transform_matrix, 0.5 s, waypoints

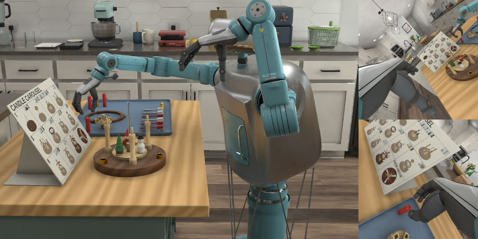R 676 -355 109, 0 0 -100, 98 18 0, 33, tips 15 23 124, 24 71 126, 6 71 125. L 420 316 381, 23 -11 -97, -87 42 -26, 96, tips 15 12 123, 21 -106 124, 4 -106 125. Base. Camera 875 1480 626, -30 -91 -30, -95 31 0
right matrix: -0.183 0.983 0.000 0.676 0.983 0.183 -0.001 -0.355 -0.001 -0.001 -1.000 0.109; gripper: 0.033; thumb: 0.015 0.023 0.124; index: 0.024 0.071 0.126; middle: 0.006 0.071 0.125
left matrix: -0.431 -0.872 0.231 0.420 -0.902 0.416 -0.113 0.316 0.003 -0.257 -0.966 0.381; gripper: 0.096; thumb: 0.015 0.012 0.123; index: 0.021 -0.106 0.124; middle: 0.004 -0.106 0.125
base: 0.000 0.000 0.000

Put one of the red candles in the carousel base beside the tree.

right matrix: -0.184 0.983 -0.001 0.677 0.983 0.184 -0.001 -0.354 -0.001 -0.001 -1.000 0.064; middle: 0.006 0.070 0.125
left matrix: -0.431 -0.872 0.231 0.421 -0.902 0.416 -0.113 0.316 0.003 -0.257 -0.966 0.381
